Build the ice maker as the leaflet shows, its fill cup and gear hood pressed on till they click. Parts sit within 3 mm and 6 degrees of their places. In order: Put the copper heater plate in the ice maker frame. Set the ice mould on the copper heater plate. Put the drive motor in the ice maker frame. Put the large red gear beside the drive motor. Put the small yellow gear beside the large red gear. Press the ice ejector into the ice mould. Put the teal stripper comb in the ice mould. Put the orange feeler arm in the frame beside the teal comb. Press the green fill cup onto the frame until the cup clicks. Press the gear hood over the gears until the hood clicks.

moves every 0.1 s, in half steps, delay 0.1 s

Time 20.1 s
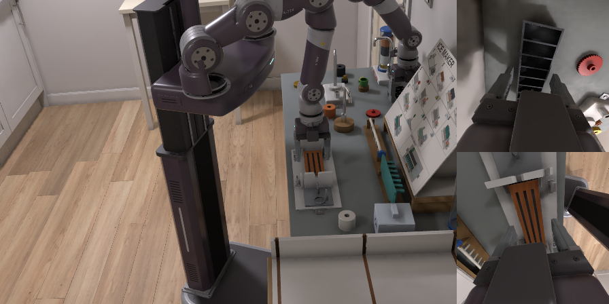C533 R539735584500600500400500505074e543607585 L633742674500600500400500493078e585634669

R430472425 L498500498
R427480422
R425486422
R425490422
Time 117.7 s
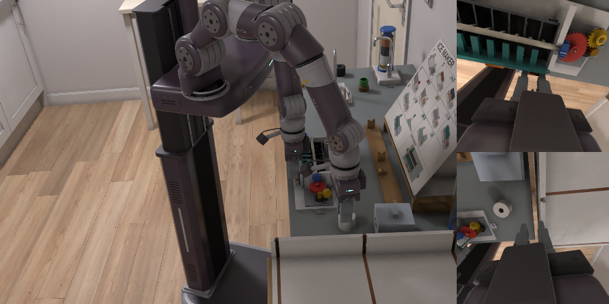C533 R549722500500600500505500400022e519607528 L525737569498600501497501400022e519618600

L498514502
L498514502
L500512502
L500510502
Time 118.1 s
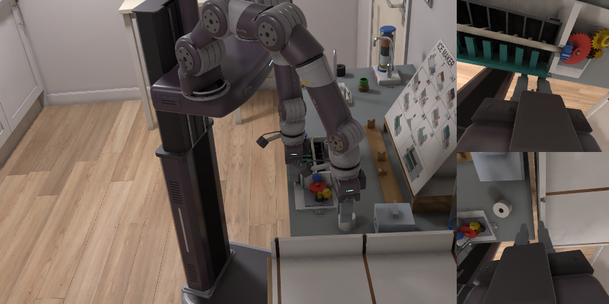C533 R549722500500600500505500400022e519607528 L525740569498600501497501400022e519620599

L498506502
hold
hold
hold
L498502502500500500514
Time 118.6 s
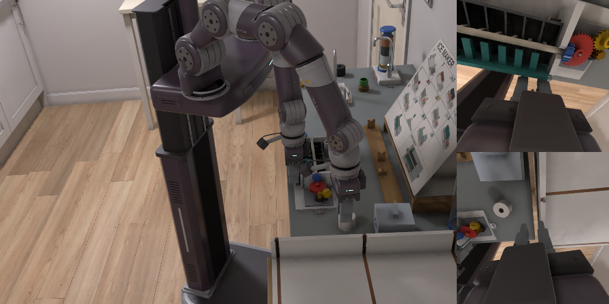C533 R549722500500600500505500400022e519607528 L525741569498600501497501400022e519622599

hold
hold
hold
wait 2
R503496503500504500514 L498486502
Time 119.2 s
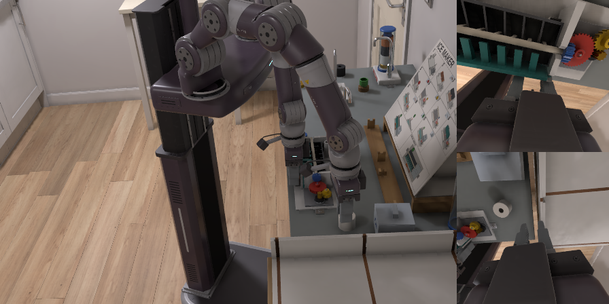C533 R549722500500600500505500400022e519607528 L525742569498600501497501400036e519622599

R505496505500510500500 L500470502
R512496508500518500500 L500452502e500464516
R519496510500526500500 L501440504500502500500e499454523
R523496511500532500500 L515440511500508500500
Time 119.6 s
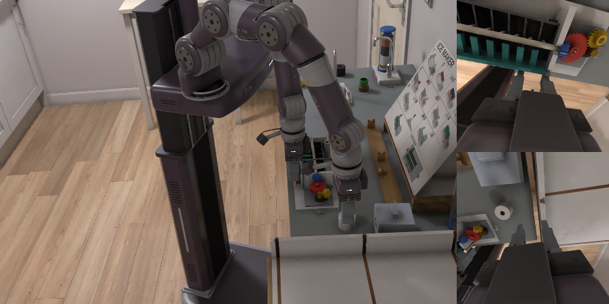C533 R551722500500600501497501400036e520607529 L525736569498600501497501400036e519617601

R525496511500534500500 L533450519500514500500
R527494510500534500500 L557466536500518502500
R525494511500536500500 L580474548500524500500
R525494513500536500500 L592480553500526500500
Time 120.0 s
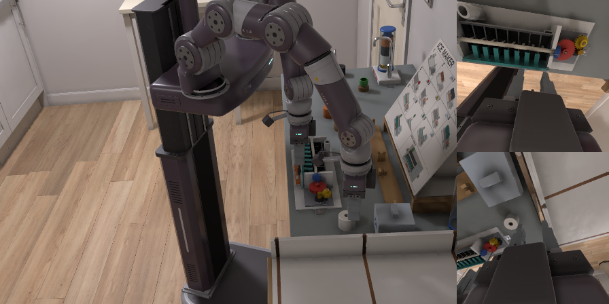C533 R556721502500600501473501404036e523608530 L532725573497600501488500401036e523608606

R527494512500536500500 L594484555502526500500
R525496511500536500500 L595486557502526498500
R525496511500536500500 L594484555500526498500
R525494511500534498500 L594484555500526498500
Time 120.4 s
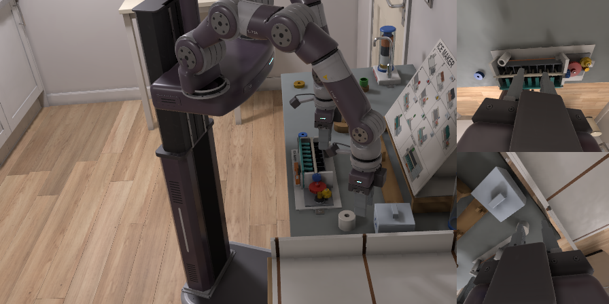C533 R562721504500600501447500415036e526610532 L553722584498600501468500405036e535604614

R525494513500536498500 L595484559502526498500
R525494513500536500500 L591486560502526498500
R525494511500536500500 L590486564502526500500
R525496511500536500500 L585484569500528500500
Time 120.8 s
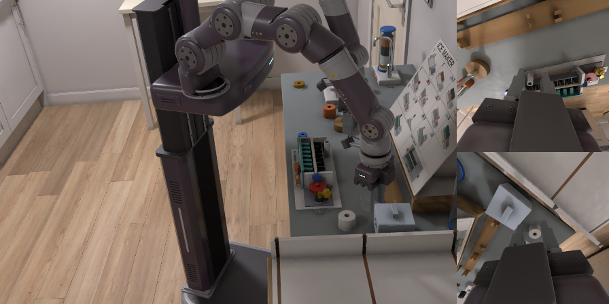C533 R568720506500600500426500432036e528611534 L573718596498600501451500413036e546603622

R525496511500536500500 L577484579500528498500
R523496511500534500500 L566482586502528498500
R523496511500534498500 L556482594502530498500
R523498511500534498500 L542484599500530498500
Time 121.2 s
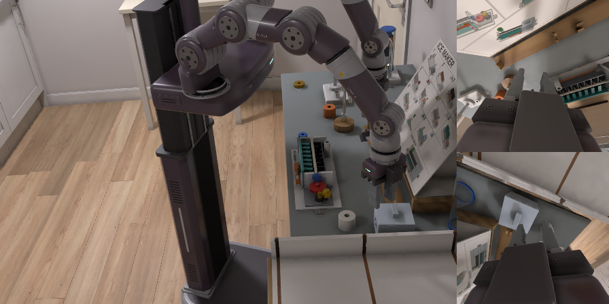C533 R574719508500600500411500455036e531613535 L590715612498600501434500425036e555602633

R521498510500536500500 L531482604500530498500
R520500508500536500500 L518484609502530500500
R520502508500536500500e507510503 L508484611502528500500e497488562
R516504509500534500500 L498484611502528500500
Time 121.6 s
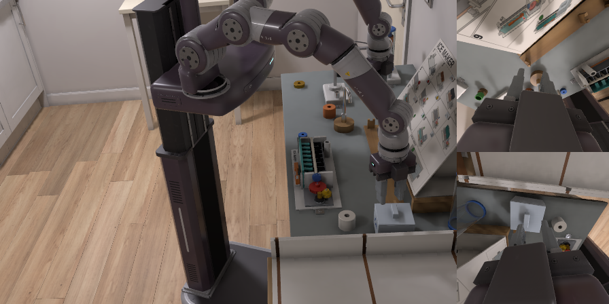C533 R579720510500600500402500480036e533616537 L598711634499600500419500442036e558598646

R514506507500532500500e505524505 L490484611502526500500e497492533
R509508504500528498500e501516504 L487486609500526500500e491486559
R504508501500522498500 L487486609500526500500
R500510502500514500500 L487488609502526500500
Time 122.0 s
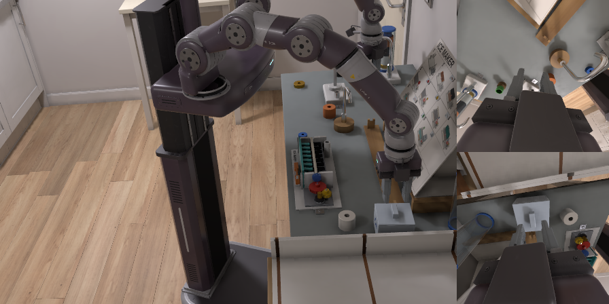C533 R582721511500600500400500505036e535619538 L597708658500600500409500459036e556595660

R498512500 L489492609502526500500
R498508500 L495502608500528500500
L499512609500530500500
R498498500 L507528605502532500500
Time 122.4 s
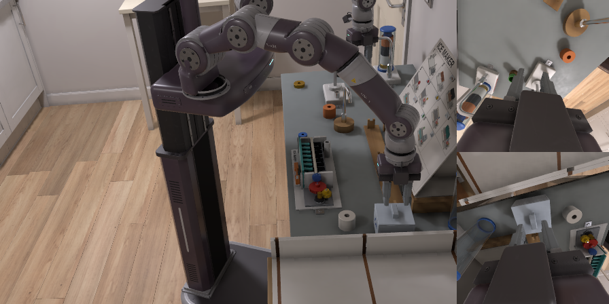C533 R583724511500600500401500511036e536621538 L595707682500600499402500479036e555594673

L515544597502534500500
L524560583502534500500
L531568565502530500500
L530568544502526500500
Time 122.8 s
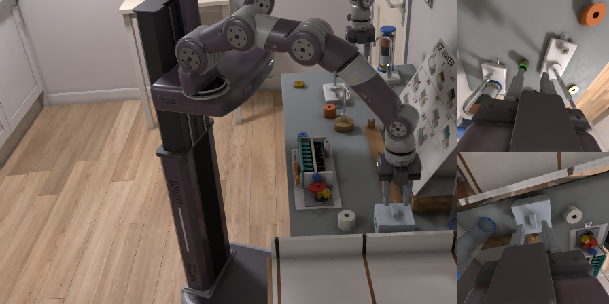C533 R583724511500600500401500511036e536621538 L599716702500600499400500503036e560604685

L526558527502520498500
L517542513502510498500
L507526505502504498500
L500512500
